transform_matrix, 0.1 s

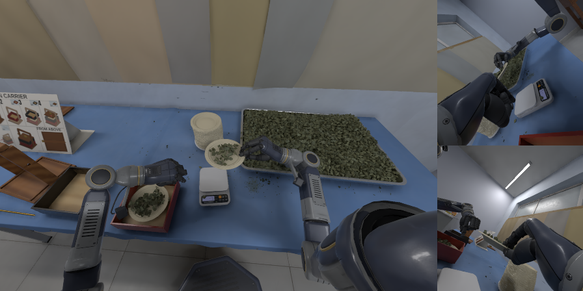R 458 -184 938, 34 84 -42, 20 37 91, 0, tips 15 35 124, 23 47 125, 6 47 124, -10 43 56, -22 42 51. L 421 50 885, 21 -47 -85, 4 88 -48, 0, tips 21 -44 80, 17 -48 125, 6 -43 74, -10 -40 66, -22 -39 60. Base. Head -12 47. Camera 111 -18 1382, 67 -14 -73, -21 -98 0
right matrix: -0.921 0.196 0.338 0.458 0.388 0.370 0.844 -0.184 0.040 0.908 -0.417 0.938; gripper: 0.000; thumb: 0.015 0.035 0.124; index: 0.023 0.047 0.125; middle: 0.006 0.047 0.124; ring: -0.010 0.043 0.056; little: -0.022 0.042 0.051
left matrix: -0.976 0.039 0.214 0.421 -0.068 0.878 -0.474 0.050 -0.206 -0.477 -0.854 0.885; gripper: 0.000; thumb: 0.021 -0.044 0.080; index: 0.017 -0.048 0.125; middle: 0.006 -0.043 0.074; ring: -0.010 -0.040 0.066; little: -0.022 -0.039 0.060
base: 0.000 0.000 0.000
head: -0.209 0.819

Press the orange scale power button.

right matrix: -0.939 0.196 0.283 0.470 0.339 0.376 0.862 -0.215 0.062 0.906 -0.420 0.955; thumb: 0.017 0.046 0.120; index: 0.022 0.046 0.124; middle: 0.005 0.042 0.121; ring: -0.011 0.042 0.056
left matrix: -0.967 0.059 0.250 0.401 -0.067 0.882 -0.466 0.013 -0.248 -0.467 -0.849 0.876; index: 0.017 -0.047 0.125; ring: -0.010 -0.040 0.067; little: -0.022 -0.038 0.060
